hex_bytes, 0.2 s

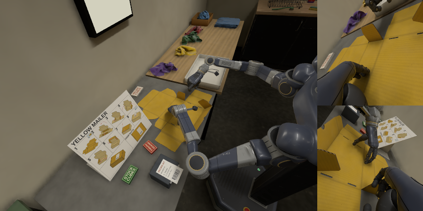R 196 751 848, -16 99 -2, -78 -14 -60, 23, tips 16 21 107, 17 74 108, 6 43 74, -10 40 66, -21 39 60. L 59 820 658, -1 100 4, 17 4 -98, 96, tips 15 15 121, 21 -106 124, 4 -106 125, -13 -107 122, -28 -104 102. Base. Camera 834, -6 72 69, 100 8 0

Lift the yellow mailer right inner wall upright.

8D15EC83F7E48157C6C248008008008008008008008008008008008008008008008008008008008008000CF800800800800800800800800800800800800800800800800800800
